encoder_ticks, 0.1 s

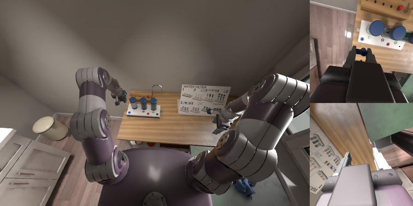R joints 33 12 35 108 0 25 69, 328 -365 281, 1 0 -100, -98 22 0, 68. L joints 14 36 26 82 8 24 -21, 531 297 248, 22 0 -98, 0 -100 0, 32. Torso joints 871. Base. Camera 14 5 938, 59 4 -81, 7 -100 0
2428,2183,2441,3280,2052,2333,2831,68,2212,2456,2347,2985,2135,2316,1811,32,871,0,0,2048

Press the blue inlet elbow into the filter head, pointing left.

2429,2182,2442,3281,2052,2333,2830,68,2212,2454,2347,2986,2135,2315,1810,22,871,0,0,2048
